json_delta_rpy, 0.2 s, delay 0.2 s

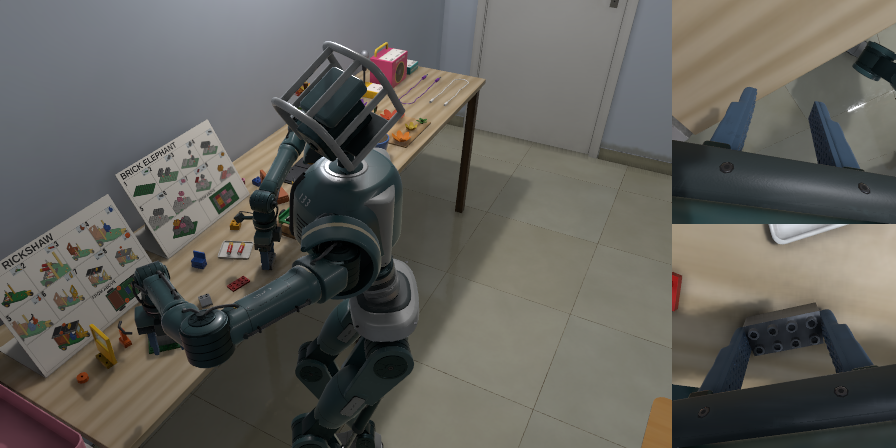R 268 -254 21, 1 0 -100, -12 -99 0, 63. L 448 204 130, -1 2 -100, -96 -27 0, 50. Base. Camera 36 1194 1194, 1 -81 -59, -100 0 -2

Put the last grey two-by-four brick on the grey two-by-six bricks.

{"right": {"position": {"x": 1.7, "y": 1.5, "z": 23.9}, "grip": 0.48}}
